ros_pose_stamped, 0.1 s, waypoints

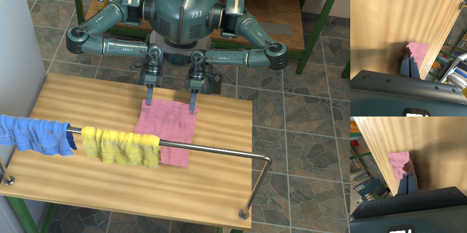R 408 -87 909, 61 1 -79, -79 0 -61, 2. L 403 92 906, 61 -1 -80, 80 0 61, 2. Base. Camera 1475 49 2210, -61 -1 -79, -11 99 7
right_pose: {position: {x: 0.4083, y: -0.0871, z: 0.9093}, orientation: {x: -0.671, y: 0.668, z: -0.226, w: 0.230}}
right_gripper: {position: 0.0022}
left_pose: {position: {x: 0.4026, y: 0.0923, z: 0.9060}, orientation: {x: 0.672, y: 0.668, z: 0.224, w: 0.228}}
left_gripper: {position: 0.0019}
base: {forward: 0.0000, left: 0.0000, turn_left: 0.000}

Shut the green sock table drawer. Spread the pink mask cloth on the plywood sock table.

right_pose: {position: {x: 0.3853, y: -0.0873, z: 0.8888}, orientation: {x: -0.666, y: 0.665, z: -0.237, w: 0.241}}
right_gripper: {position: 0.0054}
left_pose: {position: {x: 0.3799, y: 0.0930, z: 0.8851}, orientation: {x: 0.669, y: 0.664, z: 0.235, w: 0.238}}
left_gripper: {position: 0.0014}
base: {forward: -0.0001, left: -0.0004, turn_left: 0.000}
